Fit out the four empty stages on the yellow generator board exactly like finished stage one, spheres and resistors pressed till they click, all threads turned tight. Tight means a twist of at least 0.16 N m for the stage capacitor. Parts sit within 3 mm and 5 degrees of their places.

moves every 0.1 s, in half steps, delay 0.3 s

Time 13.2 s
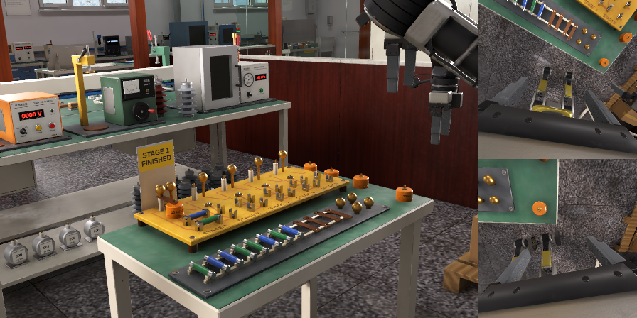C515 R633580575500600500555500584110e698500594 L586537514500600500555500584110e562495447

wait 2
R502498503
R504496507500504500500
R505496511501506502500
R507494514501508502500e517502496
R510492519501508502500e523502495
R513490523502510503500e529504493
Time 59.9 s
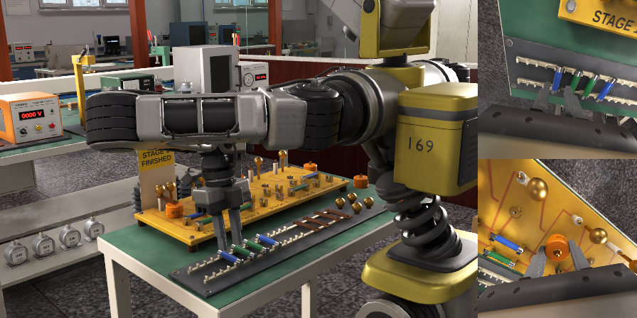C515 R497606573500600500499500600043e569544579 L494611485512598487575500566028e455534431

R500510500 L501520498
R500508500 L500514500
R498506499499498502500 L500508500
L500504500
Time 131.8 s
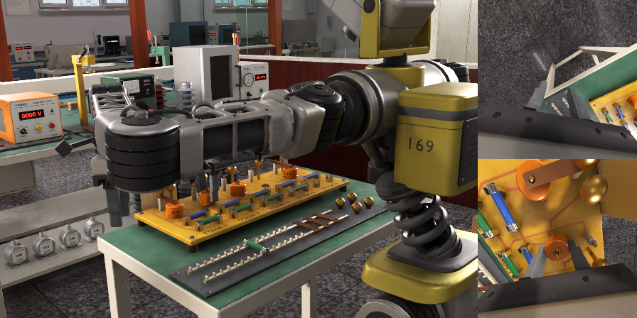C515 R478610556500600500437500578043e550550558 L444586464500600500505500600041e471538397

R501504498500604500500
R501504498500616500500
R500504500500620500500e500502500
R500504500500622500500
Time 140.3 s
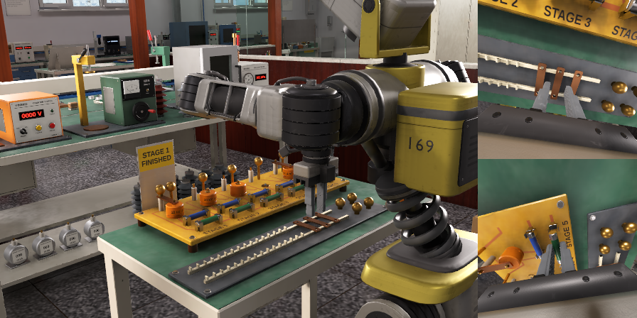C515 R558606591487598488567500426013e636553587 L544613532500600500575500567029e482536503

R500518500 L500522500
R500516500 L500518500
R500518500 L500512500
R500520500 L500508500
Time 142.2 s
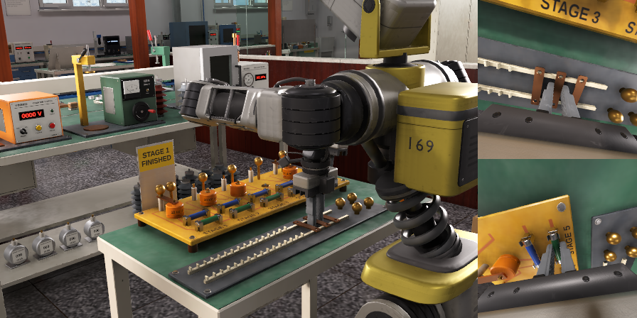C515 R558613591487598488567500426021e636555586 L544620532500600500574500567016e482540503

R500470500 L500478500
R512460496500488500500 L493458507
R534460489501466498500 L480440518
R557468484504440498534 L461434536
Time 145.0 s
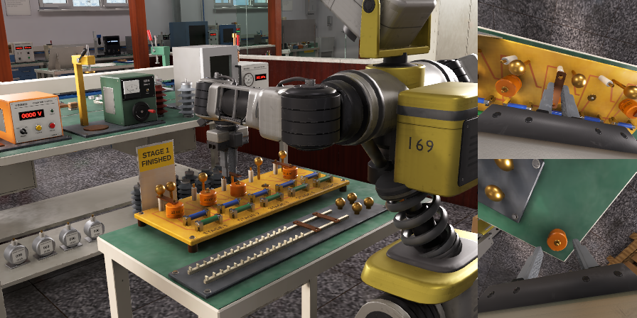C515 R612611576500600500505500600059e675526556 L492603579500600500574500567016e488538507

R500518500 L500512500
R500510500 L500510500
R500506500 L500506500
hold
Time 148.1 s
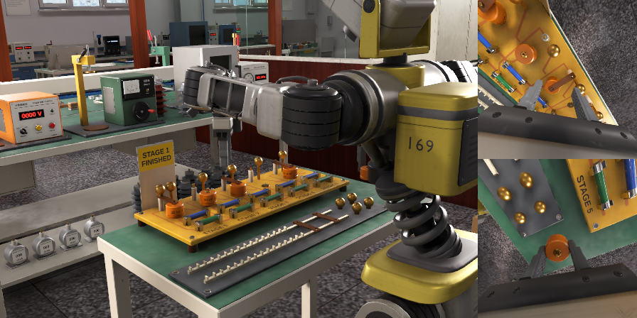C515 R585604580500600499445501583043e659542575 L489592575500600500502500600059e483532504

R384492517500428500500 L477504462500406500500
R384494517500426500500 L477510462500406500500
R384498520501426503500 L479514464500406500500
R384500520501426503500 L481518465500406500500
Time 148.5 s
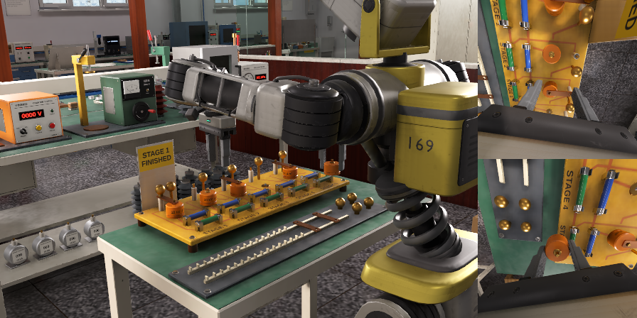C515 R560601584500600500410500543043e635551588 L485590567500600500438500579059e476528497

R391504517501428503500 L483520469500406500500
R399508516501428503500 L484522474500404500500
R415512514501434503500 L489522480500414500500
R436516512502446501500 L494522488500432500500e496496492
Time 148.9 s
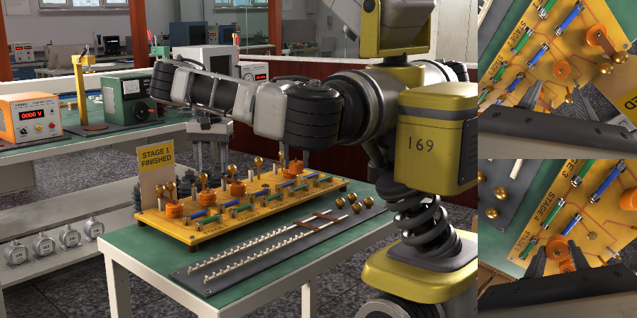C515 R539601587501600499400501496043e610553591 L481593560499600500404499529059e470527489

R457518509502464501500 L496516495500454500500e499496497
R477516506501482503500 L499510497500476500500
R491512503501492503500 L501506498500490500500
hold
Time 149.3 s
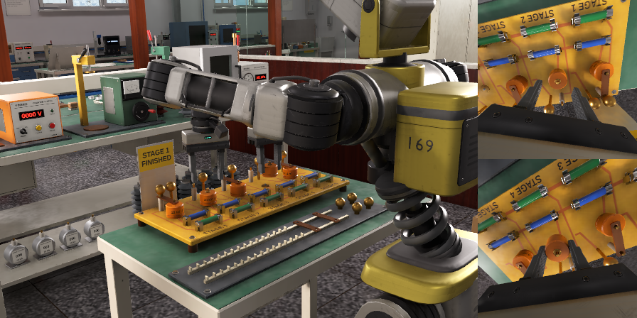C515 R519603590501600500415501448043e592553588 L478598555499600500407499465059e467527486

R500500500500500500500
hold
hold
hold
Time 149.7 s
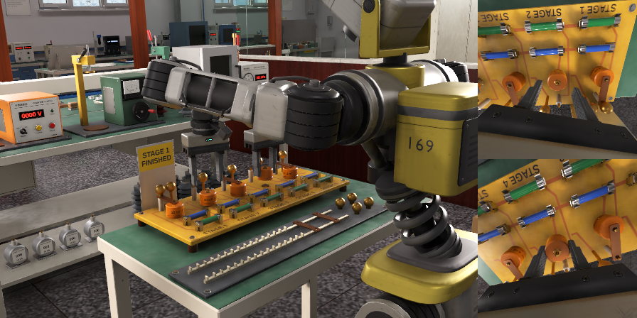C515 R517606591500600500418500443043e589554587 L478599555499600500409500458059e467527486

R500508500 L500518500
R500516500 L500536500
R500518500 L500542500
R500514500 L500536500
R500510500 L498528499
R500508500 L498520499
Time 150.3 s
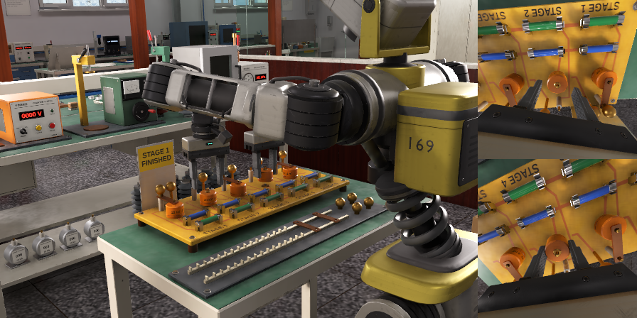C515 R517607591500600500418500443043e589555587 L478603555500600500409500458059e467529486

R501506498 L500512500
hold
R501504498
L500500500500500500481
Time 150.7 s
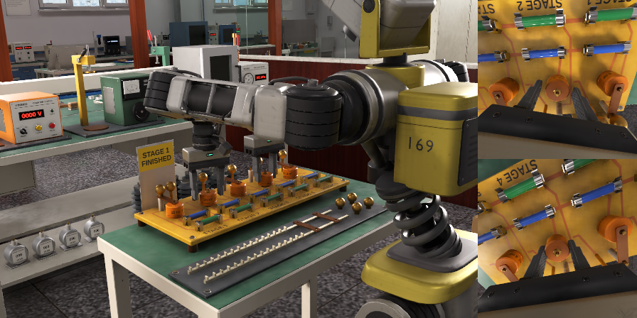C515 R517610591500600500418500443043e589556587 L478609555500600500409500458059e467532487

hold
hold
L500500500
hold
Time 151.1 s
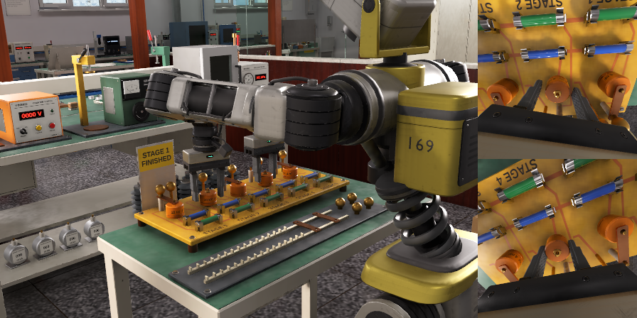C515 R517610591500600500418500443043e589556587 L478610555499600500409500458045e467533487

L500500500500500500495
hold
hold
R500500500
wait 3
R500502500500536500506 L500500500500524500500
R501504498500574500500 L500500500500550500500
R501504498500600500500 L500500500498582499500
R501504498500614500500 L500500500498606499500
R499504497500620500500 L500500500500618500500
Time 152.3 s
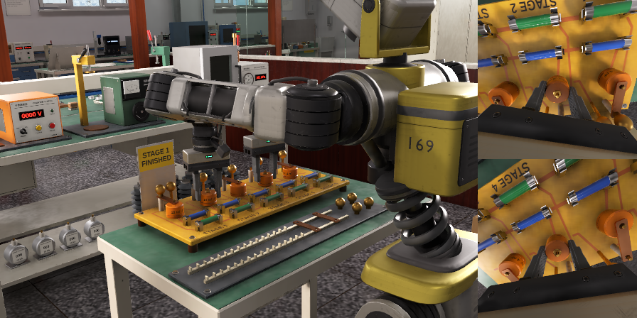C515 R517610591500600500409500458043e589556587 L478610555499600500405500469043e467533487

R499504497500622500500 L500500500500620500500
R498504499500622500500e498510496 L500500500500620500500
R498504499500622500500 L500500500500620500500
R498504499500620500500 L500500500500620500500
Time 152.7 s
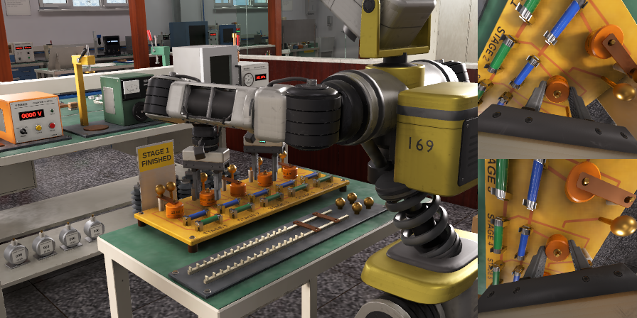C515 R517610591500600500408500538043e589559586 L478610555500600500410500544043e467535487

R498504499500620500500 L500500500500622500500
R498504499500622500500e496512495 L501500498498622499500e500500500
R498504499500622500500 L501500498498620499500
R498504499500622500500 L501500498500620500500
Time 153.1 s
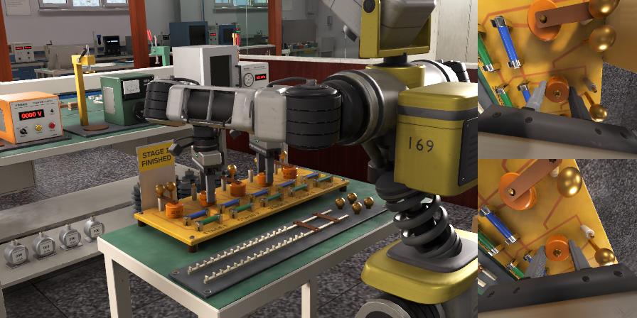C515 R517610591500600500461500592043e589561585 L478610555500600500466500594043e467536486

R498504499500622500500 L501500498500620500500
R500504500500622500500 L501500498498622499500
R500504500500618500500 L501500498500618500500
R500504500500608500500 L501500498500594500500
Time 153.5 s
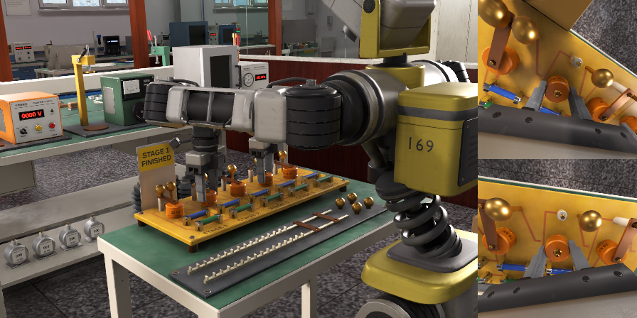C515 R517610591500600500556500583043e588564584 L478610555500600500561500580043e466537486

R500504500500592500500 L501500498499566502500
R500504500500556500500 L501500498499536502500
hold
hold
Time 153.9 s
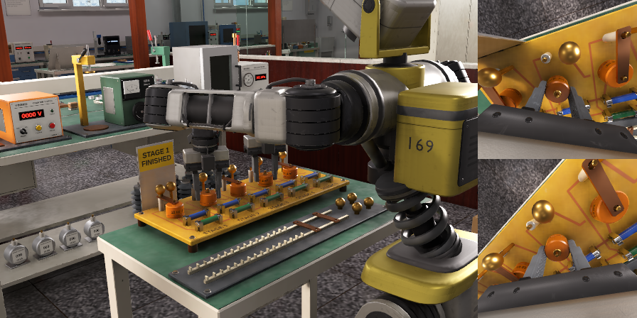C515 R517610591500600500599500516043e587569581 L478610555500600501599500516043e466538486

hold
R500502500500464500510 L501500498500476500510
R500500500500426500508 L501500498498450499508e501490503
R500498500500400500500 L500500500499418502500
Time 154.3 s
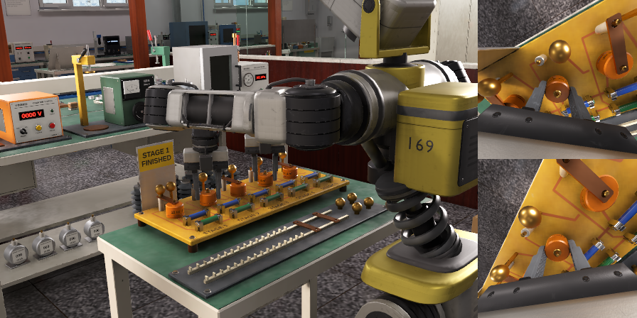C515 R517610591500600500600500499043e587570580 L478610555500600501600500506043e466538486

R500498500500386500500e504476512 L497500501499392502500
R500500500498380499500 L500500500500382500500
R499500502500380500500 L500500500500380500500
R500500500500380500500 L500500500500380500500
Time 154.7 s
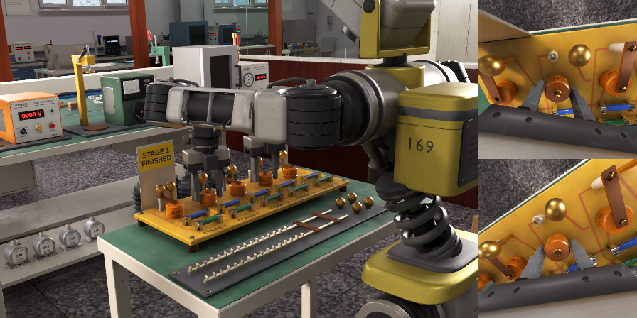C515 R517610591500600500585500553051e587568582 L478610555500600500588500548051e466537486

R500500500500380500500 L500500500500378500500
R500500500500380500500 L500500500500378500500
R500500500500380500500 L500500500500380500500
R500500500500380500500e502480508 L500500500500380500500
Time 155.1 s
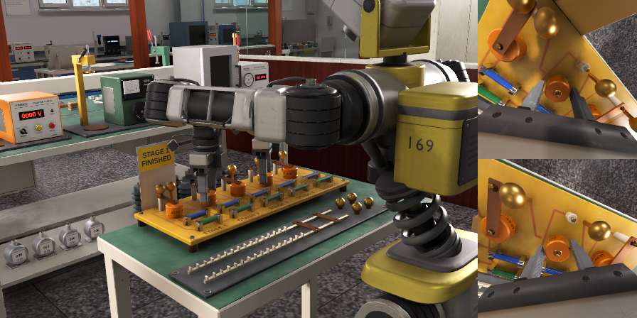C515 R517610591500600500513500599051e588564584 L478610555500600500518500598051e467537486

R500500500500380500500 L500500500500380500500
R500500500500380500500 L500500500500380500500e502488501
R500500500500378500500 L500500500500380500500
R500500500500378500500 L500500500500380500500
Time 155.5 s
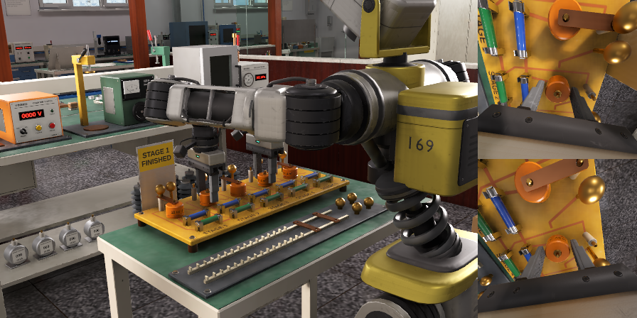C515 R517610591500600500431500573051e589561585 L478610555500600500435500576051e467536487

R500500500500382500500 L500500500500384500500
R500500500500394500500 L500500500500406500500
R500500500500410500500 L500500500500432500500
R502500501500446500500 L500500500499464502500
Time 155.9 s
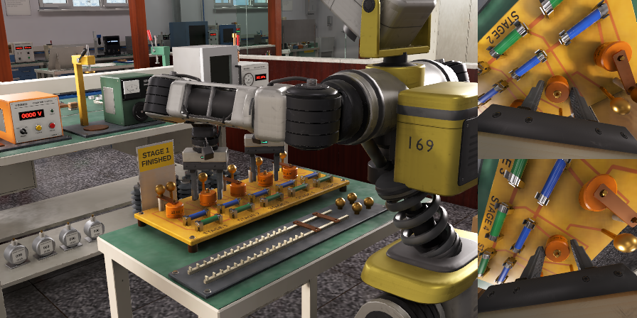C515 R517610591500600500400500503051e589558586 L478610555500600500400500509051e467534487

hold
R500500500 L500500500500498500500
hold
hold
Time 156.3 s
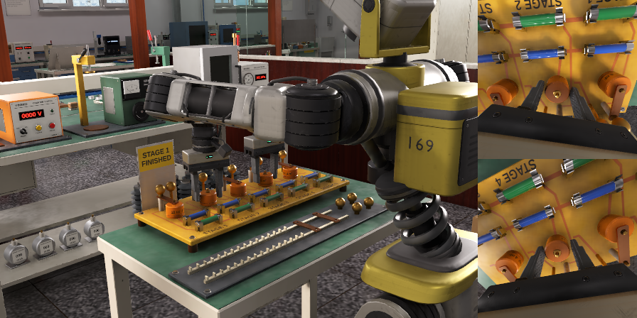C515 R517610591500600500418500443051e589556587 L478610555500600500409500458051e467534487

R500500500500536500489 L500500500500524500489
R500500500500574500500e500502500 L500500500500552500500
R500500500500600500500 L500500500500582500500
R500500500500612500500 L500500500500606500500
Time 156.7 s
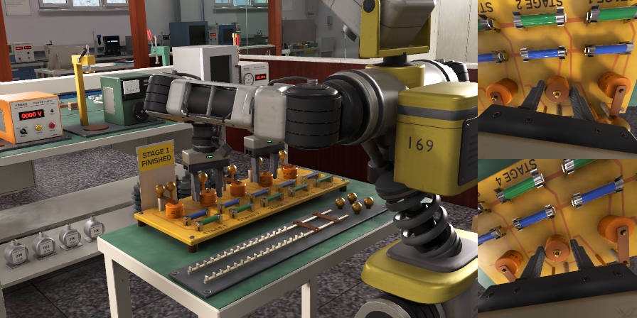C515 R517610591500600500416500445051e589556587 L478610555500600500409500459051e467534487

R500500500500620500500 L500500500500618500495e500502500
R500500500500622500495 L500500500500620500500
R500500500500620500500 L500500500500620500500
R500500500500620500500e501508496 L500500500500622500500
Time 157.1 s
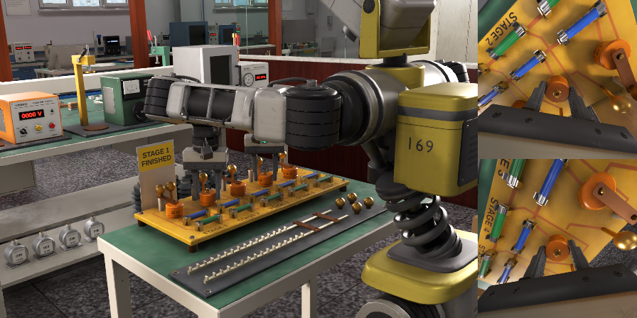C515 R517610591500600500401500517043e589558586 L478610555500600500403500523043e467535487

R500500500500620500500 L500500500500622500500
R500500500500622500500 L500500500500620500500
R500500500500622500500 L501500498500620500500
R500500500500620500500 L501500498500620500500
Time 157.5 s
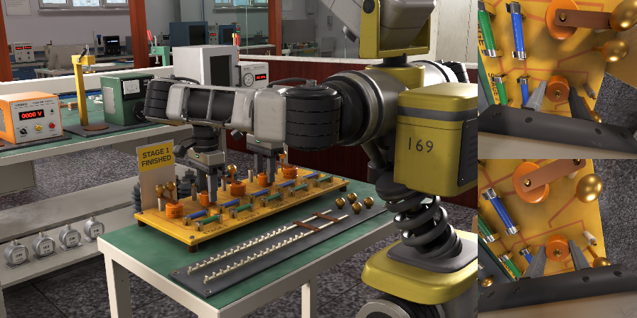C515 R517610591500600500451500587043e589561585 L478610555500600500456500590043e467536487

R500500500500620500500 L501500498500620500500
R500500500500620500500e497512493 L501500498500622500500
R500500500500620500500 L501500498500622500500
R500500500500618500500 L501500498500616500500
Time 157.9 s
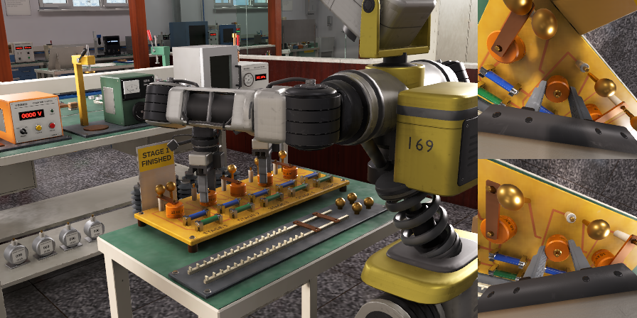C515 R517610591500600500537500593043e588564584 L478610555500600500541500591043e466537486

R500500500500608500500 L501500498500594500500
R500500500500590500500 L501500498500568500500
R500500500500554500500 L501500498500536500500e501494503
R500500500500520500500
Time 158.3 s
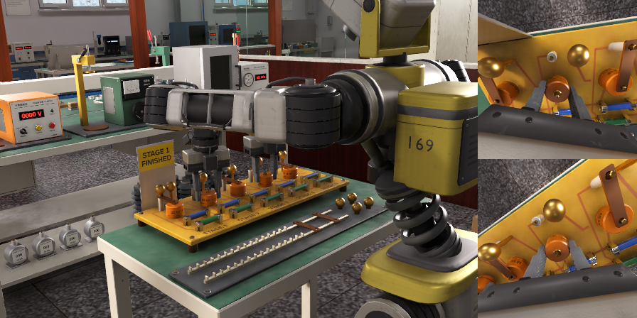C515 R517610591500600500591500541043e588568582 L478610555500600500593500537043e466538486

hold
hold
R500500500500464500510 L501500498500478500510
R500500500500426500508e505482511 L501500498500450500508
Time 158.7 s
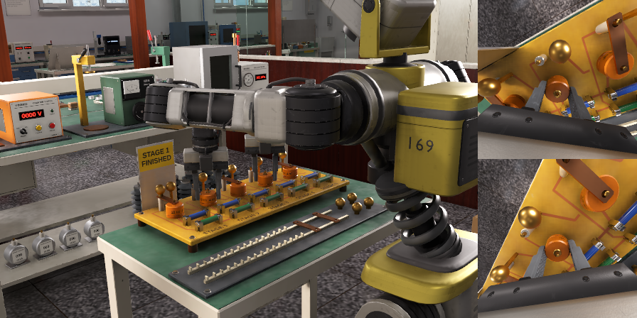C515 R517610591500600500600500499043e587570580 L478610555500600500600500506043e466538486

R500500500500398500500 L500500500500416500500
R500500500500386500500 L499500502500392500500
R500500500500382500500 L500500500500382500500
R500500500500380500500 L500500500500380500500
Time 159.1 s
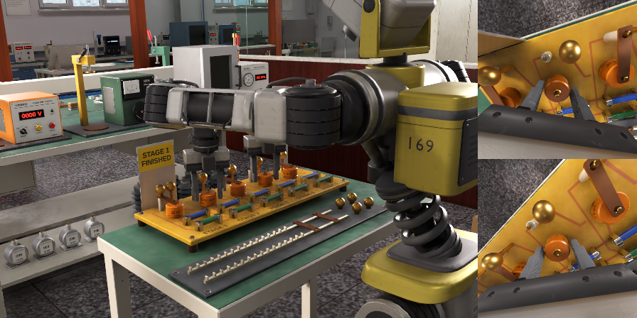C515 R517610591500600500594500534051e587568581 L478610555500600500595500530051e466538486

R500500500500380500500 L500500500500380500500
R500500500500380500500 L500500500500380500500e502490501
R500500500500380500500 L500500500500380500500
R500500500500380500500 L500500500500380500500
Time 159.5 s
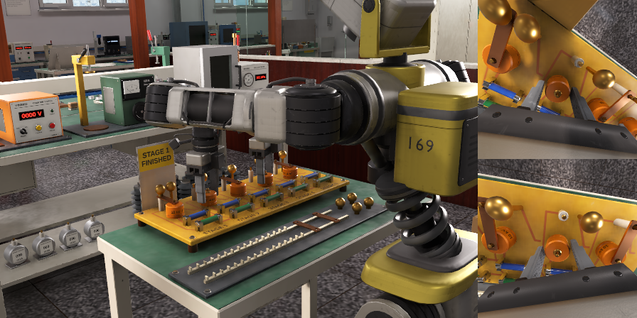C515 R517610591500600500534500594051e588565583 L478610555500600500539500592051e466537486

R500500500500378500500 L500500500500380500500
R500500500500378500500 L500500500500378500500
R500500500500380500500e502480508 L500500500500378500500
R500500500500380500500 L500500500500380500500e502490501
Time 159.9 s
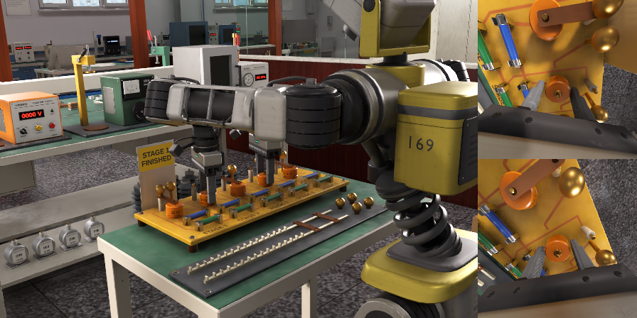C515 R517610591500600500449500586051e589562585 L478610555500600500454500589051e467536487

R500498500500380500500 L500500500500380500500
R500500500500382500500 L500498500500384500500
R500500500500392500500 L500500500500406500500
R500500500500410500500 L500500500500434500500
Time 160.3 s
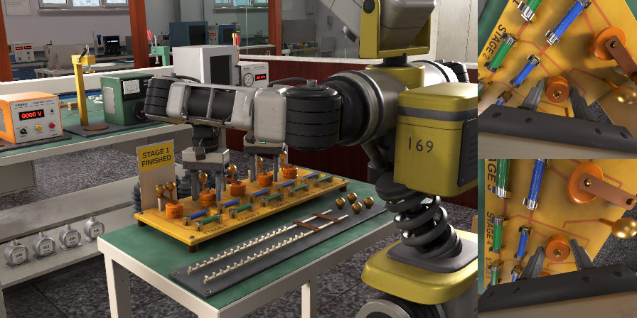C515 R517610591500600500401500515051e589558586 L478610555500600500402500520051e467535487

R500500500500448500500 L500500500500464500500
R500500500500482500500
hold
hold
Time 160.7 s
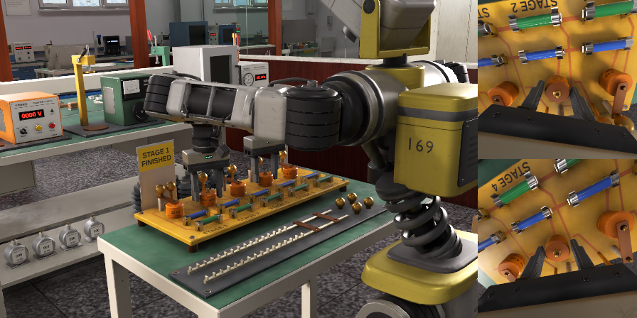C515 R517610591500600500416500446051e589556587 L478610555500600500408500460051e467534487

R500500500500536500489 L500500500499524502489
R500500500500574500500 L500500500500550500500
R500500500500600500500e501504498 L500500500500582500500
R500500500500612500500 L500500500500606500500
